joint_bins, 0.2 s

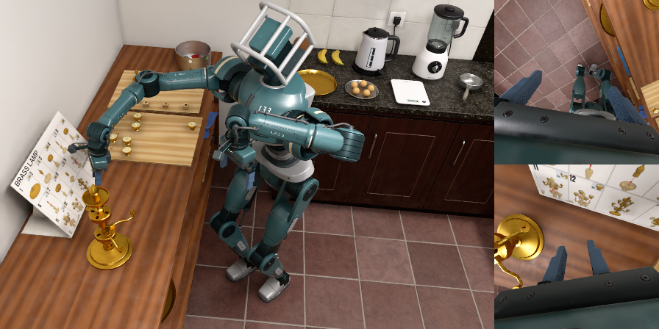R joints 88 34 -94 62 -97 77 45, 630 -272 182, 19 -5 -98, -26 -97 0, 35. L joints 147 47 -120 105 129 -97 50, 382 228 443, 0 0 -100, 0 -100 0, 110. Torso joints 425. Base. Camera 1020 979 1407, -49 -54 -68, -77 64 4

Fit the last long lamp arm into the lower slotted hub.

128 127 128 126 128 128 127 81 127 128 128 127 128 128 127 255 128 109 109 128
